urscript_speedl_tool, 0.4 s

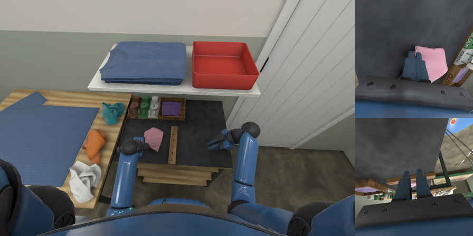R 177 705 318, -60 80 3, -5 0 -100, 15. L -196 770 357, 2 88 48, 5 -48 88, 3. Head 3 54. Camera 794, 0 81 58, 100 0 0

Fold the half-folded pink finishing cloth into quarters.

speedl(in_tool([0.000, 0.000, 0.000, 0.00, 0.00, 0.00]), a=5) # right
rq_move(213) # right
speedl(in_tool([0.000, 0.007, -0.011, -0.02, 0.00, 0.00]), a=5) # left
rq_move(255) # left
set_head([0.00, 0.00])
